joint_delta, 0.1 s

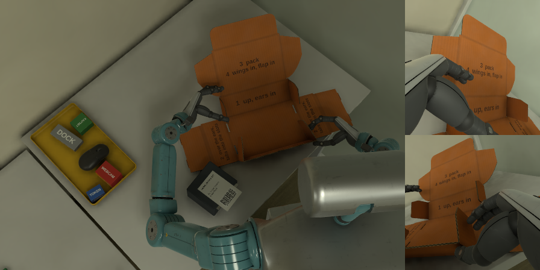R joints 2 40 -16 117 73 -28 31, 444 -129 822, 6 90 -43, 100 -5 4, 43, tips 15 18 124, 21 77 125, 4 76 125. L joints 32 31 -15 90 92 -50 25, 576 153 893, -5 -96 -29, -100 3 6, 96, tips 15 12 123, 21 -101 126, 4 -106 125. Torso joints 237. Base. Camera -79 329 2180, 40 -7 -92, -18 -98 -1

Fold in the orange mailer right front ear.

R650568451476584388384498t500501500i500498500m500498500 L499501501501501500500500t500501500i500495498m500501500 B500500500
